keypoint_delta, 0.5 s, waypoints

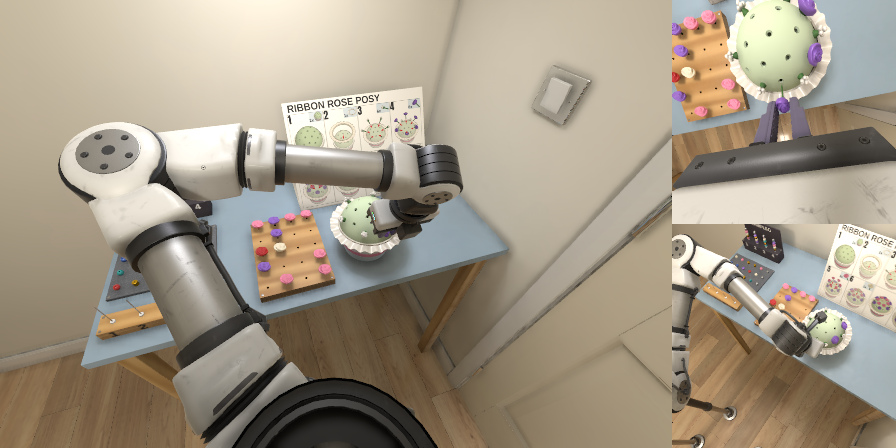R 106 436 397, -12 92 39, 96 0 29, 17. Base. Camera 1375, 0 72 69, 100 0 0

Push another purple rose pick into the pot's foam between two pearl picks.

R497515519501500498492500497
